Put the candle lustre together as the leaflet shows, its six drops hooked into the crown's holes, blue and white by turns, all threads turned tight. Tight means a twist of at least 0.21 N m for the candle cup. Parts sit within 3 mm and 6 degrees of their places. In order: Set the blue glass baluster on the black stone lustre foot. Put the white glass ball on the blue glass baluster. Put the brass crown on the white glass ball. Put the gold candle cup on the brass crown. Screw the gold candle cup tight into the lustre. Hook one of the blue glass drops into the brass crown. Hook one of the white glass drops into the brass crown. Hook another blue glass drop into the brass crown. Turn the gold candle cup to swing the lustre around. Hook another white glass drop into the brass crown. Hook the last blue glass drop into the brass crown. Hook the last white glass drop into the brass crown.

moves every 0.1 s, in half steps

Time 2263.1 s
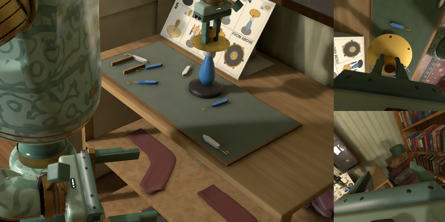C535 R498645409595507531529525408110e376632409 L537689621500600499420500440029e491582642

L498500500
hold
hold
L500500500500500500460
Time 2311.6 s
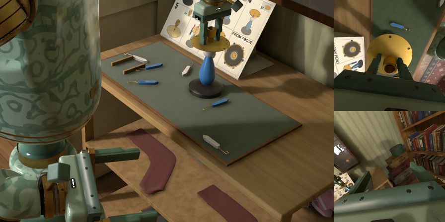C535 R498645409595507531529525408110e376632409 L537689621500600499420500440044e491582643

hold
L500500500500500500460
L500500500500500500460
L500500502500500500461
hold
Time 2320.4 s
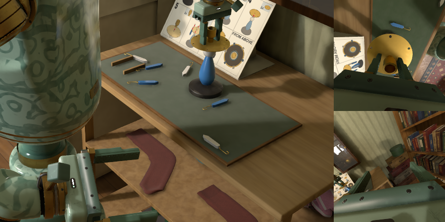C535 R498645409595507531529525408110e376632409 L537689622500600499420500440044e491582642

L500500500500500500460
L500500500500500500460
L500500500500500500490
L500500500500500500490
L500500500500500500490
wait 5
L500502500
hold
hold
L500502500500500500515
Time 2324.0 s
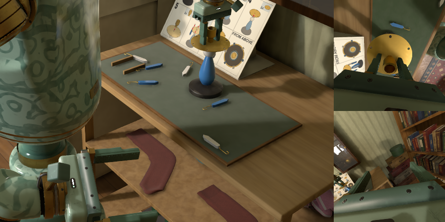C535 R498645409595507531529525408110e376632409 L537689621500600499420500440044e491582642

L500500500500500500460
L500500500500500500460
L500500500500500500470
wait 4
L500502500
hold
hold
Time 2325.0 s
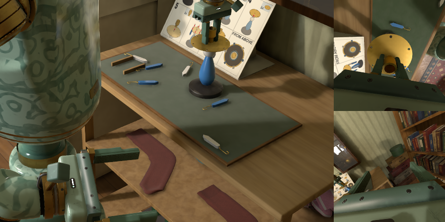C535 R498645409595507531529525408110e376632409 L537689621500600499420500440029e491582642

L500502500500500500515
hold
hold
L498500502
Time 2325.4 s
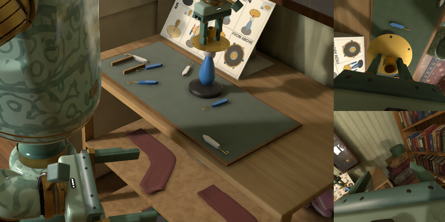C535 R498645409595507531529525408110e376632409 L537689621500600499420500440044e491582642

L498500502500500500460
L500500500500500500460
L500500500500500500460
L500500500500500500490
L500500500500500500490
L500500500500500500490
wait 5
L500502500
hold
hold
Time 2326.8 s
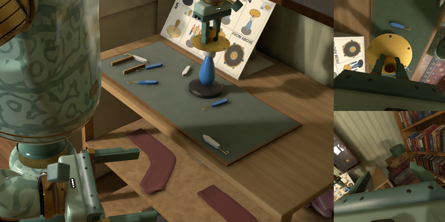C535 R498645409595507531529525408110e376632409 L537689622500600499420500440029e491582642

L500502500500500500515
hold
L500500500
hold
L500500500500500500460
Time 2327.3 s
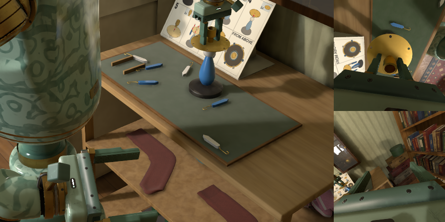C535 R498645409595507531529525408110e376632409 L537689621500600499420500440044e491582642

L500500500500500500460
L500500500498500500461
hold
hold
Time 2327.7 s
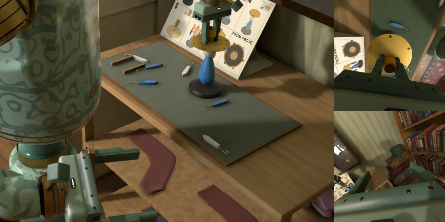C535 R498645409595507531529525408110e376632409 L537689621500600499420499440029e491582642

L500500500500500500500
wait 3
L500502500
hold
hold
L500502500500500500515
hold
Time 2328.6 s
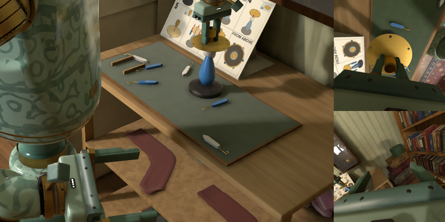C535 R498645409595507531529525408110e376632409 L537689621500600499420500440029e491582642

L500500500
hold
hold
L498500500500500500460
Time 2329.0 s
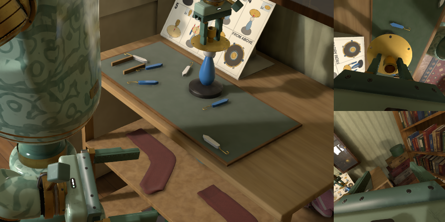C535 R498645409595507531529525408110e376632409 L537689621500600499420500440044e491582642

L498500500500500500460
L498500500500500500468
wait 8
L500500500500500500515
hold
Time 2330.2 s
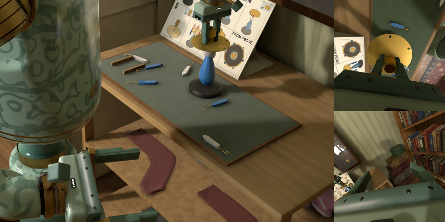C535 R498645409595507531529525408110e376632409 L537689621500600499420500440029e491582642

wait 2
L500500500500500500460
L500500500500500500460
L500500500500500500460
hold
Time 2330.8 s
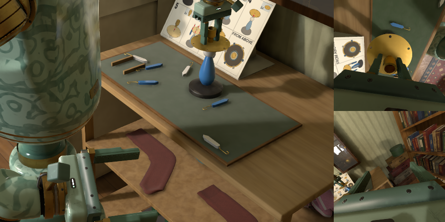C535 R498645409595507531529525408110e376632409 L537689621500600499420500440029e491582642

L500500500500500500461
hold
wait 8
L500500500500500498515
hold
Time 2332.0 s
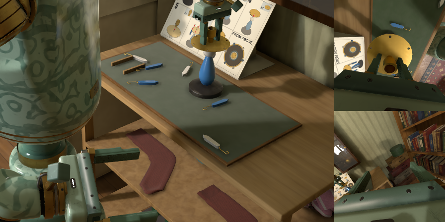C535 R498645409595507531529525408110e376632409 L537689621501600499420500440044e491582642

hold
hold
L498500500500500500460
L498500500500500500460
L500500502500500500461
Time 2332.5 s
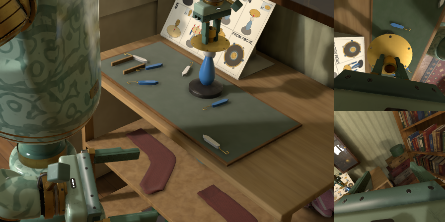C535 R498645409595507531529525408110e376632409 L537689621501600499420500440029e491582642

hold
hold
hold
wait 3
L500500500500500500515
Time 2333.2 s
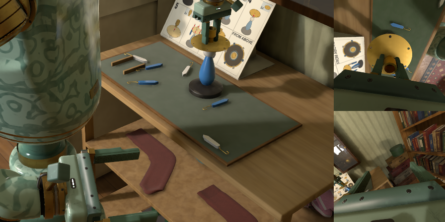C535 R498645409595507531529525408110e376632409 L537689621501600499420500440029e491582642

hold
hold
hold
L500500500500500500460
L500500500500500500460
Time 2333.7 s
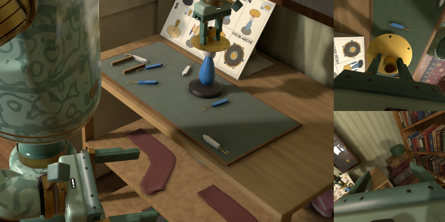C535 R498645409595507531529525408110e376632409 L537689621500600499420500440033e491582642

L500500500500500500467
hold
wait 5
L500500500500500500515
hold
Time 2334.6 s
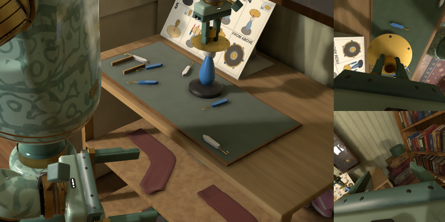C535 R498645409595507531529525408110e376632409 L537689621500600499420500440042e491582642

hold
hold
L498500500500500500460
L498500500500500500460
L500500500500500500465
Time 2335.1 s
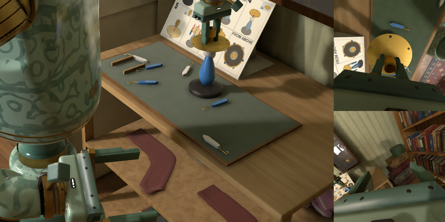C535 R498645409595507531529525408110e376632409 L537689621500600499420500440029e491582642

hold
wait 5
L500500500500500500515
hold
hold
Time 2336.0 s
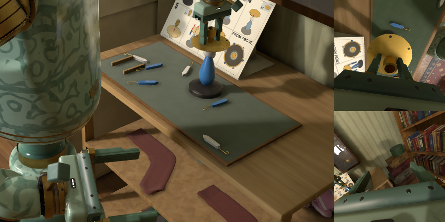C535 R498645409595507531529525408110e376632409 L537689621500600499420500440044e491582642

hold
L498500500500500500460
L498500500500500500460
L500500500500500500460
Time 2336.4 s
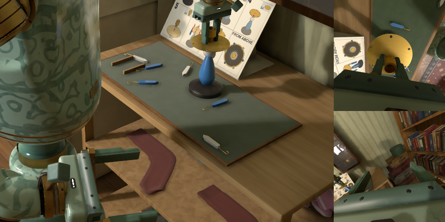C535 R498645409595507531529525408110e376632409 L537689621500600499420500440029e491582642

L500500500500500500490
L500500500500500500490
L500500500500500500490
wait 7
L500500500500500500515
hold
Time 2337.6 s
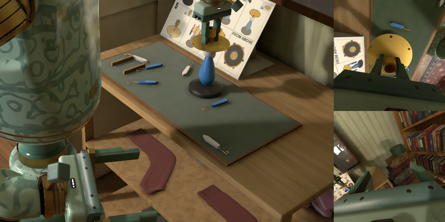C535 R498645409595507531529525408110e376632409 L537689621500600499420500440043e491582642

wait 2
L498500500500500500460
L498500500500500500460
L500500500500500500460
hold
L500500500500500500465
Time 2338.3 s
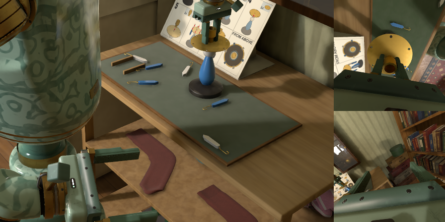C535 R498645409595507531529525408110e376632409 L537689621500600499420500440029e491582642

hold
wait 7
L500500500500500500515
hold
hold
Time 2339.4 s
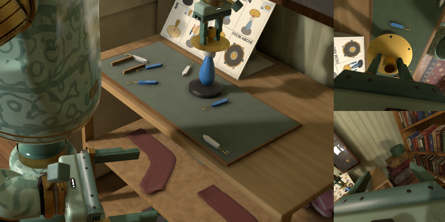C535 R498645409595507531529525408110e376632409 L537689621500600499420500440044e491582642

hold
L500500500500500500460
L500500500500500500460
L500500500500500500460
L500500500500500498490
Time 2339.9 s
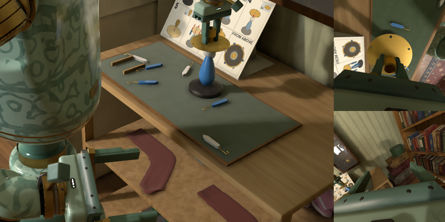C535 R498645409595507531529525408110e376632409 L537689621500600499420500440029e491582642

L500500500500500500490
L500500500500500500490
hold
hold
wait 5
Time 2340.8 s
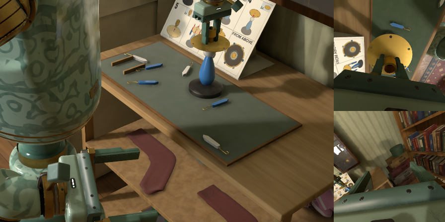C535 R498645409595507531529525408110e376632409 L537689621500600499420500440029e491582642

L500500500500500500515
hold
hold
hold
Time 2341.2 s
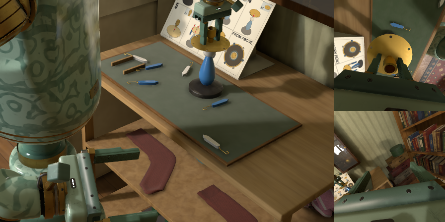C535 R498645409595507531529525408110e376632409 L537689621500600499420500440044e492582642

L498500502500500500460
L498500502500500500460
L500500500500500500471
hold
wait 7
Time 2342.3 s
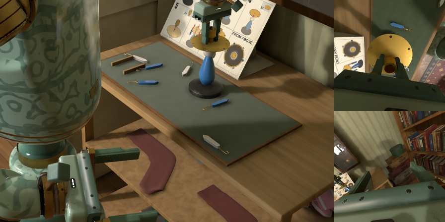C535 R498645409595507531529525408110e376632409 L537689621500600499420500440029e491582642

L500500500500500500515
hold
hold
hold
L498500500500500500460
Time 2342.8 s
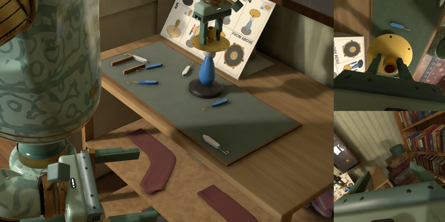C535 R498645409595507531529525408110e376632409 L537689621500600499420500440044e492582642

L498500500500500500460
L500500500498500500468
hold
hold
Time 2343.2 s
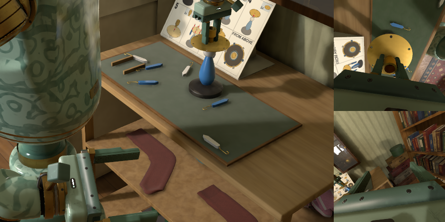C535 R498645409595507531529525408110e376632409 L537689621500600499420499440029e491582642

L500500500500500500500
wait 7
L500500500500500500515
hold
hold
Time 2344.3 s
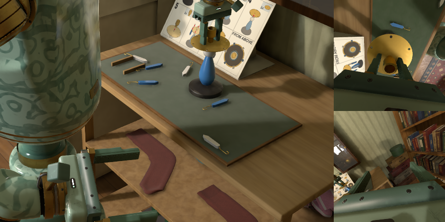C535 R498645409595507531529525408110e376632409 L537689621500600499420500440044e491582642

hold
L498500500500500500460
L498500500500500500460
L500500500500500500461
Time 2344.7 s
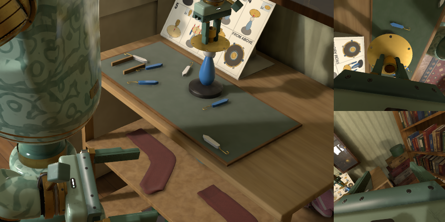C535 R498645409595507531529525408110e376632409 L537689621500600499420500440029e491582642

hold
hold
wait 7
L500500500500500500515
hold
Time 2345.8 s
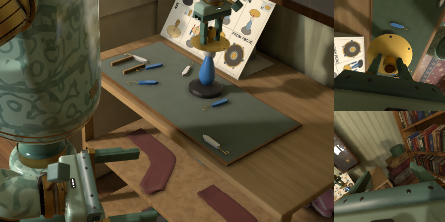C535 R498645409595507531529525408110e376632409 L537689621500600499420500440044e491582642

hold
hold
L498500500500500500460
L498500500500500500460
L500500500500500500460
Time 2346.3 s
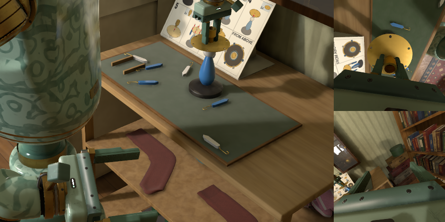C535 R498645409595507531529525408110e376632409 L537689621500600499420500440029e491582642

L500500500500500500490
L500500500500500500490
L500500500500500500490
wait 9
L500500500500500500515
hold
hold
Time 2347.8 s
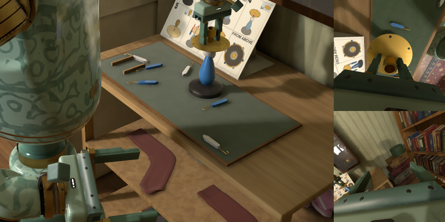C535 R498645409595507531529525408110e376632409 L537689621500600499420500440044e492582642

hold
L498500500500500500460
L498500500500500500460
L500500500500500500471
hold
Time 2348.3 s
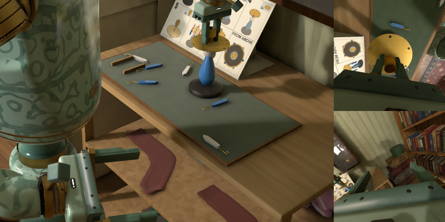C535 R498645409595507531529525408110e376632409 L537689621500600499420500440029e492581642

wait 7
L500500500500500500515
hold
hold
hold
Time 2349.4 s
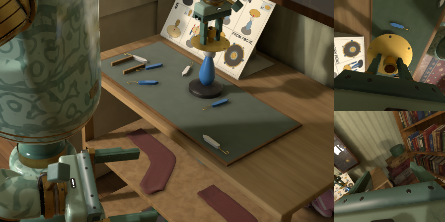C535 R498645409595507531529525408110e376632409 L537689621500600499420500440044e492581642

L498500500498500498460
L498500500498500498460
L498500500500500500460
L500500500502500500490
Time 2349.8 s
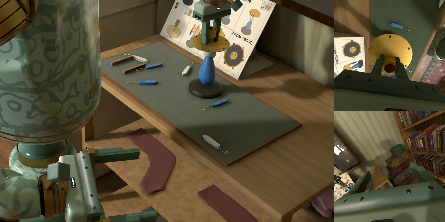C535 R498645409595507531529525408110e376632409 L537689621500600499420500440029e491582643

L500500500500500500490
L500500500500500500490
hold
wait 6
L500500500500500500515
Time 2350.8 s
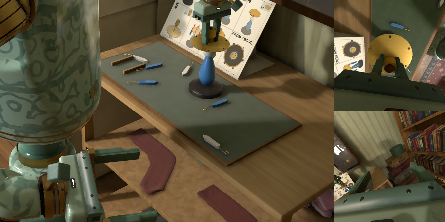C535 R498645409595507531529525408110e376632409 L537689621500600499420500440029e491582642

hold
hold
hold
L500500500500500500460
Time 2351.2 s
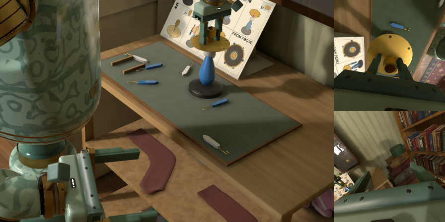C535 R498645409595507531529525408110e376632409 L537689621500600499420500440044e491582642

L500500500500500500460
L500500500500500500465
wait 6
L500500500500500500515
hold
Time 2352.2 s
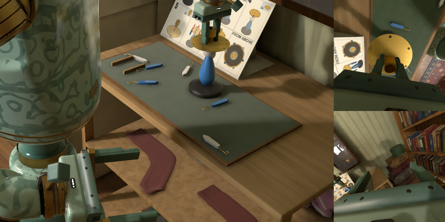C535 R498645409595507531529525408110e376632409 L537689621501600499420500440038e491582642

hold
hold
L498500500500500500460
L498500500500500500460
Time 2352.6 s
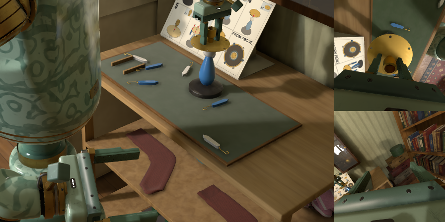C535 R498645409595507531529525408110e376632409 L537689621500600499420500440029e491582642

L498500500500500500460
L500500500500500500490
L500500500500500500490
L500500500500500500490
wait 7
L500500500500500500515
hold
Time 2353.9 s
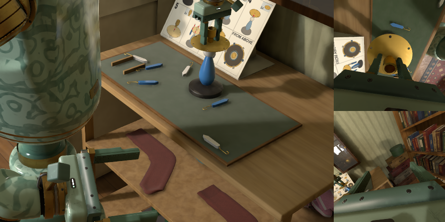C535 R498645409595507531529525408110e376632409 L537689621500600499420500440044e491582642

hold
hold
L500500500500500500460
L500500500500500500460
L498500500500500500465
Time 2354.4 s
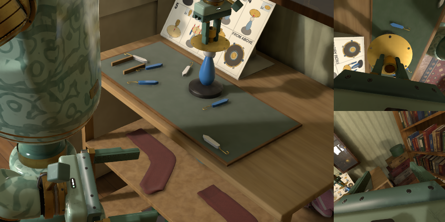C535 R498645409595507531529525408110e376632409 L537689621500600499420500440029e491582642

hold
hold
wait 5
L500500500500500500515
hold
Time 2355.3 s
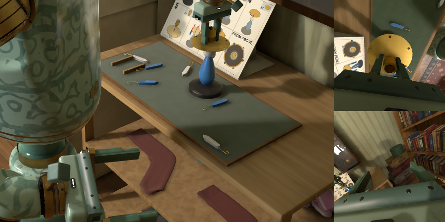C535 R498645409595507531529525408110e376632409 L537689621500600499420500440044e491582642

hold
hold
L500500502500500500460
L500500502500500500460
L498500500500500500468
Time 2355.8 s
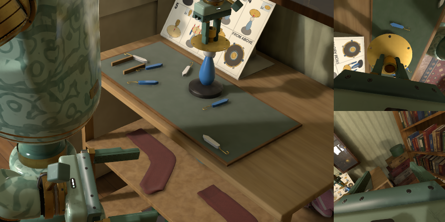C535 R498645409595507531529525408110e376632409 L537689621500600499420500440029e491582642

hold
L500500500
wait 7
L500500500500500500515
hold
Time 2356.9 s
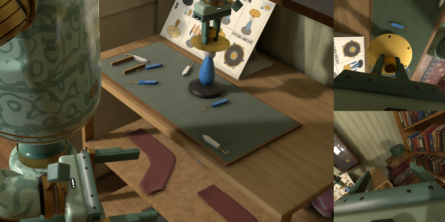C535 R498645409595507531529525408110e376632409 L537689621500600499420500440034e491582642

hold
hold
L500500500500500500460
L500500500500500500460
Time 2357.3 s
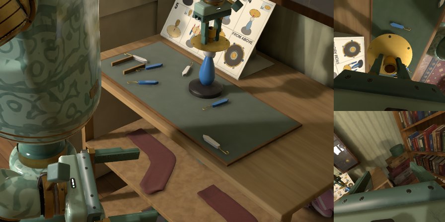C535 R498645409595507531529525408110e376632409 L537689621500600499420500440029e491582642

L498500500500500500465
hold
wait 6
L500500500500500500515
hold
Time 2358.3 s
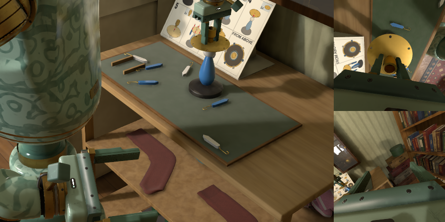C535 R498645409595507531529525408110e376632409 L537689621500600499420500440044e491582642

hold
hold
L500500500500500500460
L500500500500500500460
L500500500500500500460
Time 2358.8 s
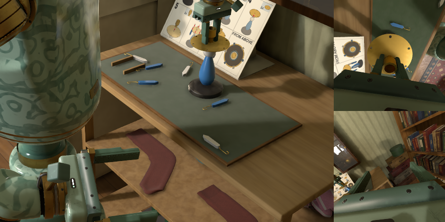C535 R498645409595507531529525408110e376632409 L537689621500600499420500440029e491581642

L500500500500500500490
L500500500500500500490
L500500500500500500490
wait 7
L500500500500500500515
hold
hold
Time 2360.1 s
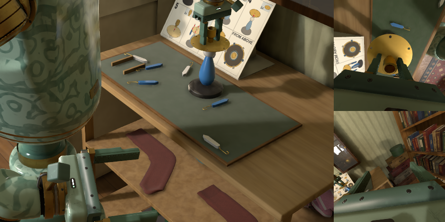C535 R498645409595507531529525408110e376632409 L537689621500600499420500440044e492582642

hold
L500500500500500500460
L500500500500500500460
L500500500500500500460
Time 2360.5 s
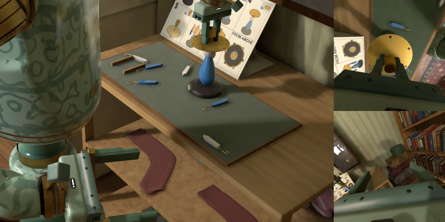C535 R498645409595507531529525408110e376632409 L537689621500600499420500440029e492581642

L500500500500500500490
L500500500500500500490
L500500500500500500490
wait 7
L500500500500500500515
hold
hold
hold
